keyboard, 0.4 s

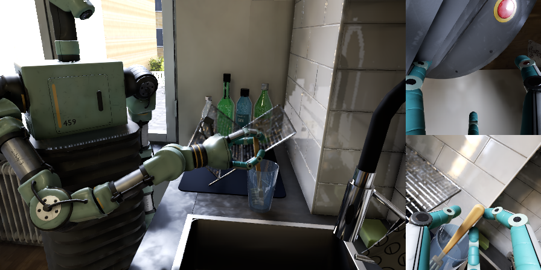R 147 276 713, 95 -10 29, 28 -10 -95, 38, tips 0 -32 146, 20 14 146, -21 13 145. L -205 1020 1012, 7 99 -10, -33 11 94, 142, tips 0 82 147, 71 -41 147, -71 -41 147. Camera 1385, 0 33 94, 100 -1 0

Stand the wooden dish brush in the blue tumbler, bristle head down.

R> a14 r1 s4 z35 thumb 0 -15 0 index 16 8 1 middle -17 8 2
